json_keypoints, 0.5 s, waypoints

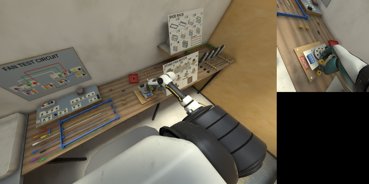R 422 -369 895, 0 0 -100, 85 53 0, 18, tips 15 30 124, 24 63 125, 7 64 125, -10 40 66, -21 39 60. Base. Head -29 55. Camera 53 -38 1553, 50 -28 -82, -49 -87 0
{"arm": {"points": [422.3, -369.3, 1015.2, 405.7, -379.0, 895.2, 437.9, -358.9, 895.1], "thumb": [15.2, 30.5, 124.1], "index": [23.8, 63.1, 125.4], "middle": [6.7, 63.8, 125.4], "ring": [-10.0, 39.7, 65.6], "little": [-21.1, 39.0, 59.5]}, "base": [0.0, 0.0, 0.000], "head": [-0.507, 0.958]}

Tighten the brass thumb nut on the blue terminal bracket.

{"arm": {"points": [422.4, -368.7, 1014.7, 411.5, -366.3, 894.8, 431.2, -369.9, 894.6], "thumb": [18.5, 59.4, 112.6], "index": [21.7, 48.9, 120.0], "middle": [5.5, 50.1, 119.5], "ring": [-9.9, 40.1, 61.5], "little": [-20.1, 39.5, 55.5]}}
